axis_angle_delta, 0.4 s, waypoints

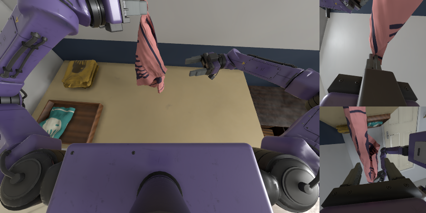R 489 -145 1098, -16 98 -8, -99 -16 0, 66. L 494 52 1322, 64 -71 -28, 68 70 -22, 2. Base. Head 0 66. Camera 110 0 1486, 41 0 -91, 0 -100 0

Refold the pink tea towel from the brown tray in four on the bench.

right position: 0.5 1.8 0.6; rotation: 0.08 0.04 1.00 12.0; gripper: 6.3
left position: -0.5 0.1 0.1; rotation: -0.05 -0.05 -1.00 9.5; gripper: 0.0
base: 0.0 0.0 0.0
